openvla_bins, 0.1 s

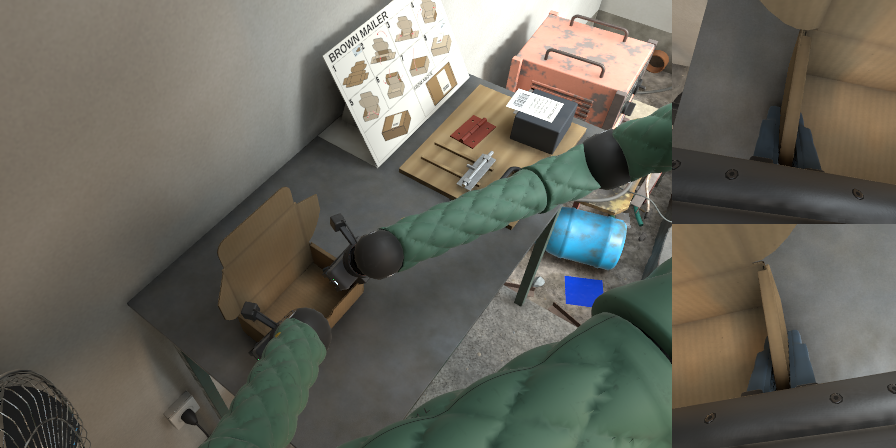R -8 93 1221, -41 18 89, 63 -65 42, 11. L -136 231 1127, -41 25 88, 65 -60 47, 10. Camera 1041, -6 -61 -79

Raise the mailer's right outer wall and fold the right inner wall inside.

128 128 128 128 128 128 21 128 128 128 128 128 128 21
